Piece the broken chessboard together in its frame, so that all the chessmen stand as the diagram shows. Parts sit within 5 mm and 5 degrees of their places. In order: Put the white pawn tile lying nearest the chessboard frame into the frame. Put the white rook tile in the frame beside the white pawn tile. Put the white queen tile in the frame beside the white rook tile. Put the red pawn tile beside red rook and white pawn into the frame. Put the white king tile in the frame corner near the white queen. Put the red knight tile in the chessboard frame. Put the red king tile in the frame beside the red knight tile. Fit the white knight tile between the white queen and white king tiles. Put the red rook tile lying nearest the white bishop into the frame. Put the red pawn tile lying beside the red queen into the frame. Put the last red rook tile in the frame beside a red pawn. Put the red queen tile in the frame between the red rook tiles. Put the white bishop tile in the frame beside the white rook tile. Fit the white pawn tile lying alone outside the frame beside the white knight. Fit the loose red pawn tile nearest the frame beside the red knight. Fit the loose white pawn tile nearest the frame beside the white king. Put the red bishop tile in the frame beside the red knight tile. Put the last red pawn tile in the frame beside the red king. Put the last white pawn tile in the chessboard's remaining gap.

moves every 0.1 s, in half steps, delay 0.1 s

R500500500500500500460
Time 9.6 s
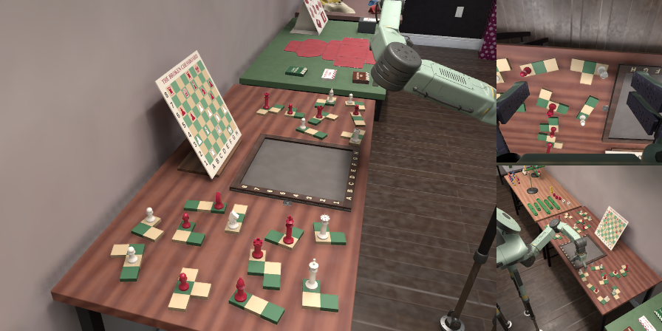C532 R610629595500600500478500403120e592588509

R494498500500498500460
R487496502500496500460
R462494505500490500460
R431492512500480500460
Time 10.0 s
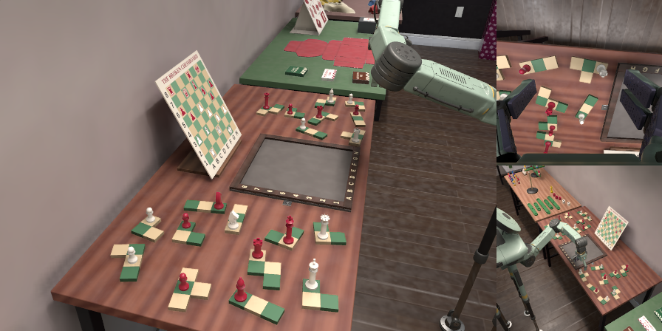C532 R606628596500600500481500402098e592588509

R403502516500472500460
R385522518500468500460
R372552519500464500460
R372578522501462501464
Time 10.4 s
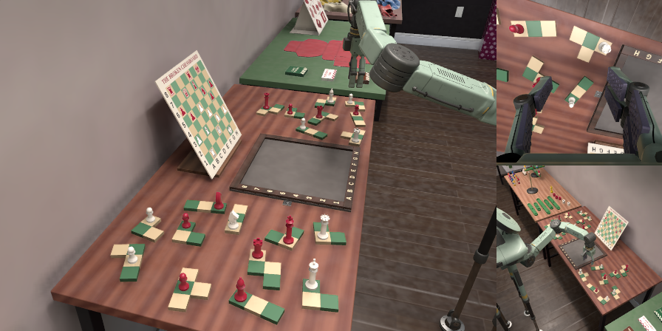C532 R582633600501600500505500400062e591591512

R375594522500464503500
R373602521500464503500
R394596519500470503500
R420586512500476503500
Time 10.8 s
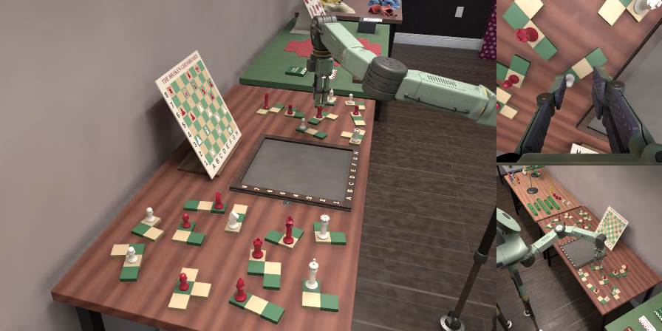C532 R556653604501600499530499405035e589602521

R451560509502486504500
R476534505503494503500
R494514503
hold
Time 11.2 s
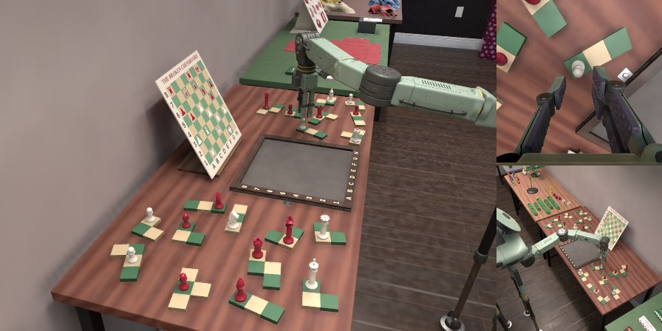C532 R550662605501600500536500407035e588607523

hold
R500502500
R500512500
R500524503
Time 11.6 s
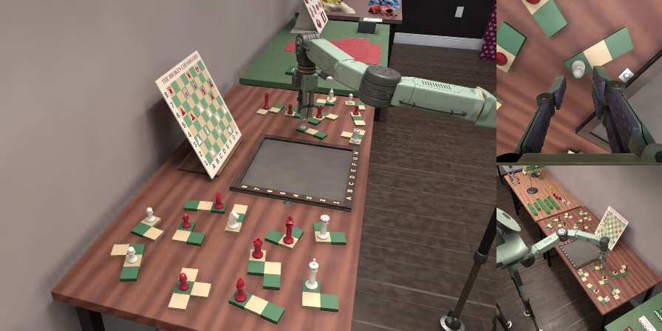C532 R550663605500600500536500407035e588607523

R500534503
R501540501499500501492
R500534500
R500522500
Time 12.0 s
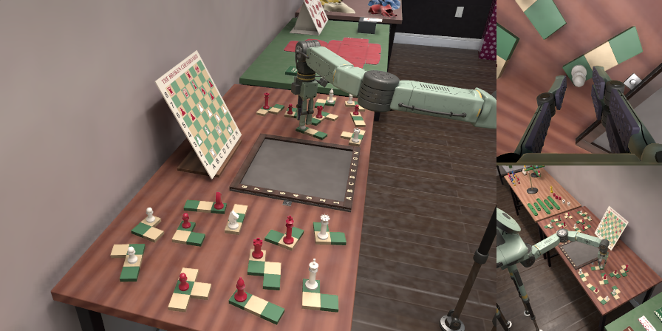C532 R550671605500600500536500407028e588610523

R500512500
hold
hold
R500500500500500500473
hold
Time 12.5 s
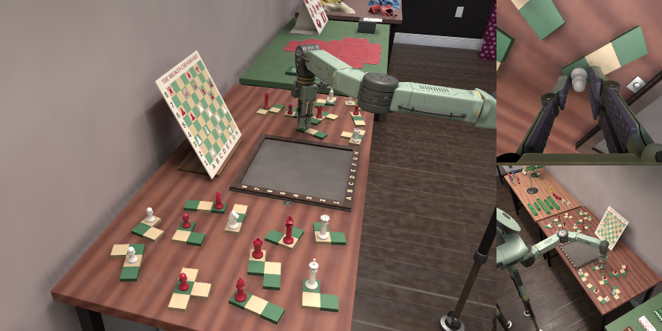C532 R550672605500600500536500407027e588611523

hold
hold
hold
hold
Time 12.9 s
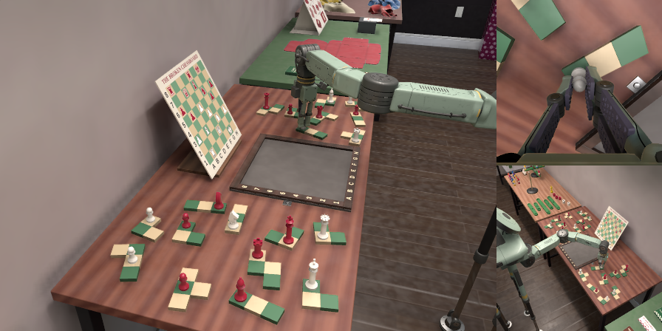C532 R550672605500600500536500407015e588611523

hold
hold
R500498500
R500486500
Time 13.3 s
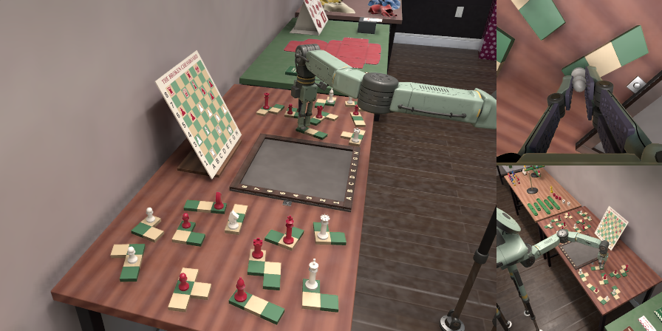C532 R550672605500600500536500407015e588611523

R500472500
R500458500
R500450500
R500454500
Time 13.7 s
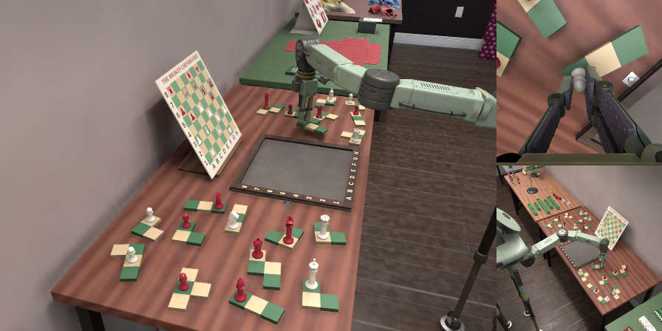C532 R550665605499600500536500407015e588609523

R500470500
R500484500
hold
hold
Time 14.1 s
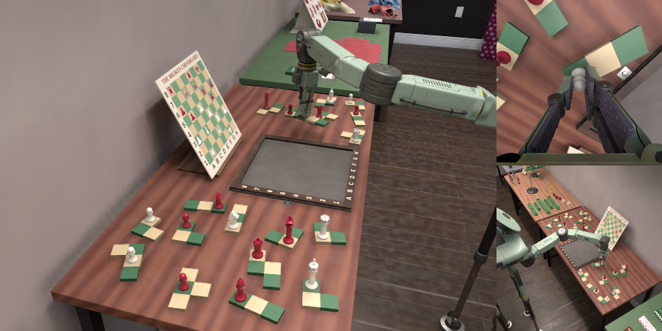C532 R550659605500600500536500407015e588605524

hold
R498500493
R499498480500498500500
R499494452500494500500
R496492425500492500500
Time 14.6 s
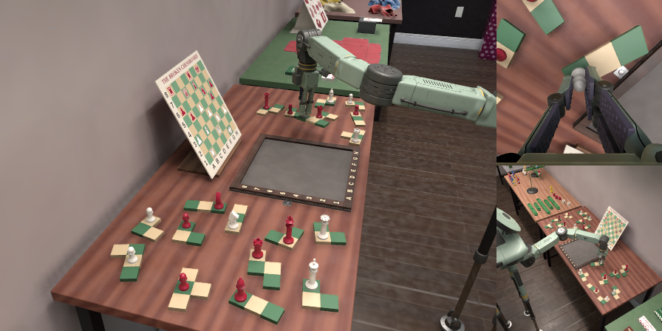C532 R550659602499600500537500407015e588605522

R494490398501490499500
R494490381500488497500
R493494373499486499500
R493496376499486499500
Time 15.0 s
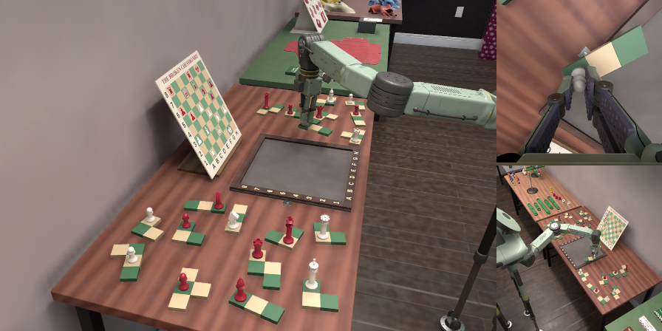C532 R548657576499600500546501411015e589603495

R493498376499486499500
R493500376499486499500
R493500373499486499500
R493500373500488497500
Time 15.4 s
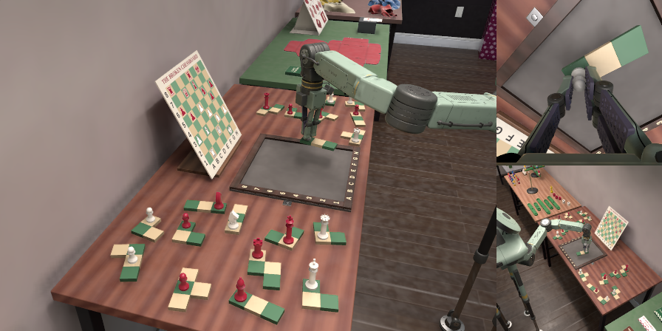C532 R547657549499600500555501417015e596603473

R493502376500488497500
R493508379499486499500
R493518376499486499500
R494526381500488500500
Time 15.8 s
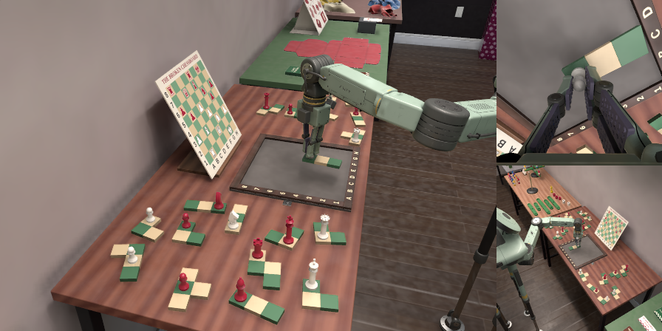C532 R546659522500600500563500422015e607604456

R492532391500488500500
R494530410500490500500
R497522442
R499512469497496500500
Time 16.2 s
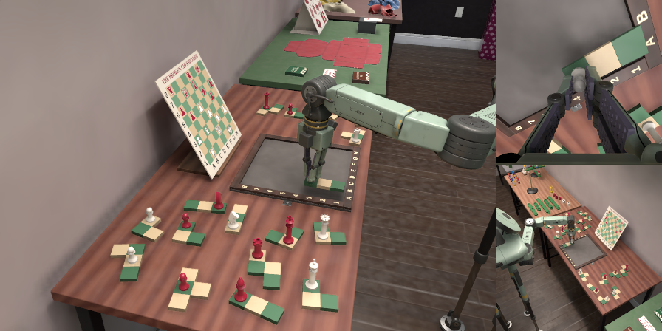C532 R545665503500600501568501427015e615608446

R498504490497498500500
hold
hold
hold
R500504500
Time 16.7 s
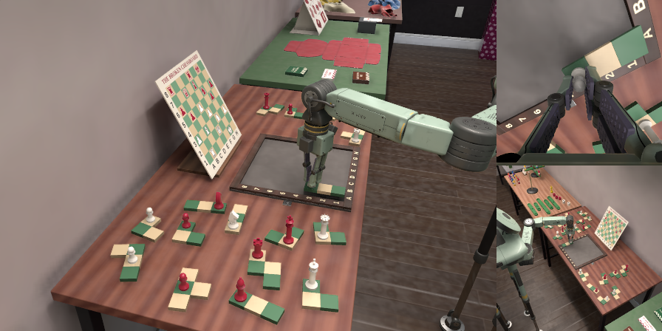C532 R545666501500600500569500427015e615607445

R499512501
R499518501
R500520500
R501516499
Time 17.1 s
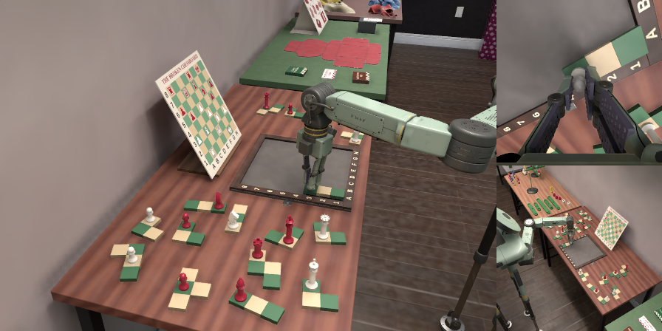C532 R544669502500600500569500427015e615609445

R500510497
R500506497
hold
hold
R500500500500500500510
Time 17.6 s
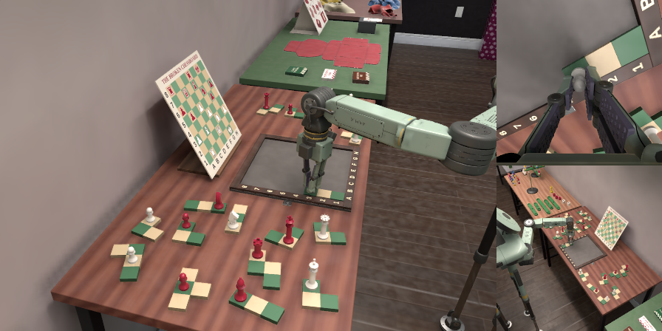C532 R544670501500600500569500427015e615610445

hold
hold
hold
hold
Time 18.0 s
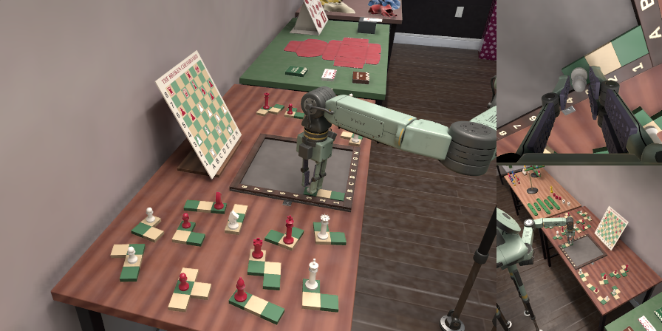C532 R544670501500600500569500427025e615610445

hold
R500496500
R500490500
R500474500
R501452501e501484501
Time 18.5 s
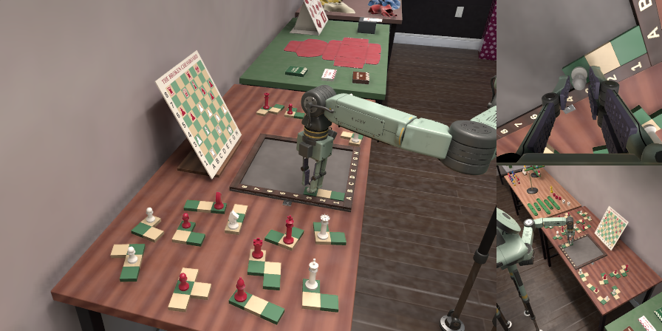C532 R545669501500600500569500427025e615609445

R504434507
R510430518
R525442540500498500514
R542464567500496500500
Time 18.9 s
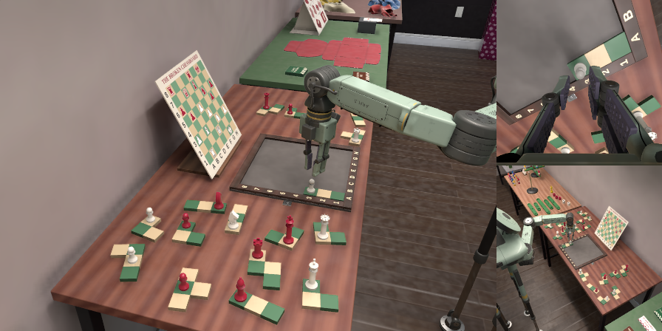C532 R547654505500600500569500428025e615602447

R555484587499494499500
R561494599500494500500
R565498606500496500500
R564500604501494499500
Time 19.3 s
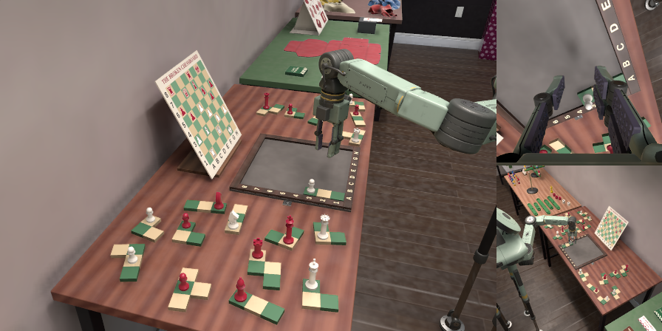C532 R560652526499600499572500431039e611599452

R567502607501494499500
R565502606501494499500
R567500607501494499500
R565502606
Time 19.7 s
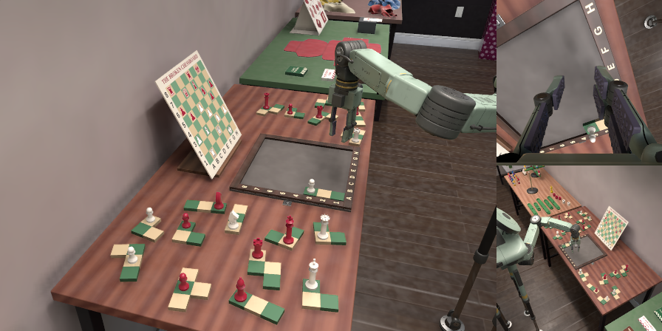C532 R574652549500600499575500434039e603595464

R565510606500496500500
R565524606500494500500
R560532597503494500500
R554538586503496500500
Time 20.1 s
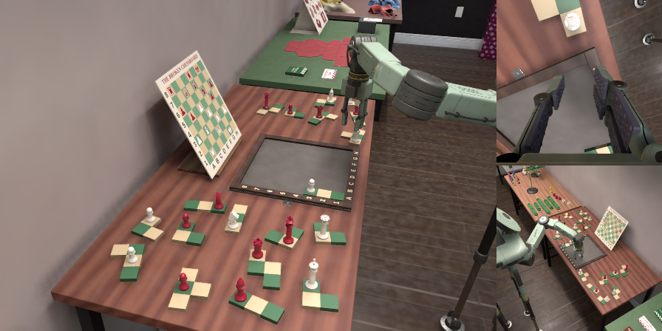C532 R588656571500600499578500437039e595594482

R539532561
R522522535501498499500
R509510517
hold
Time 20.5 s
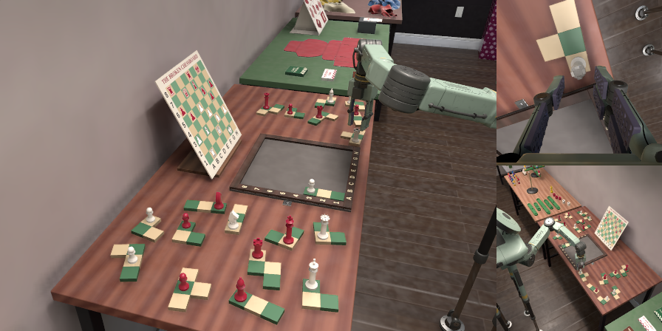C532 R594661581500600500579500438039e592595490

hold
hold
hold
R500510500
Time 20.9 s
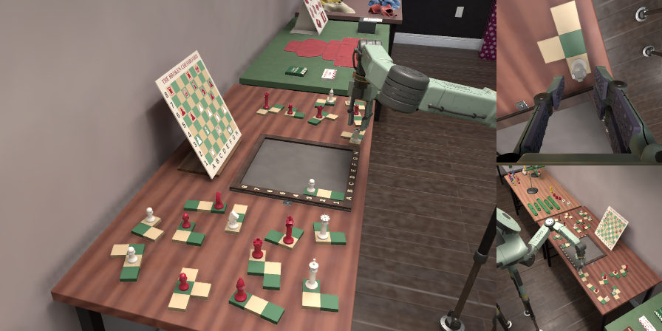C532 R594661581500600500579500438039e592595490

R500522500
R500532500
R500534500500500500492
R500528500
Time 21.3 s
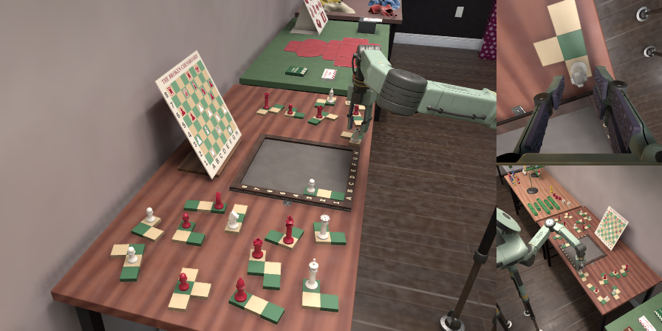C532 R594666581500600500579500438039e591597491

R500520500
R500512500
hold
hold
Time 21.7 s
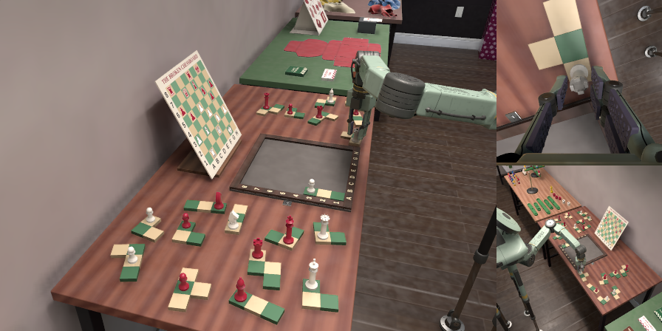C532 R594670581500600500579500438031e591600491

R500498500500500500469
hold
R500500500
hold
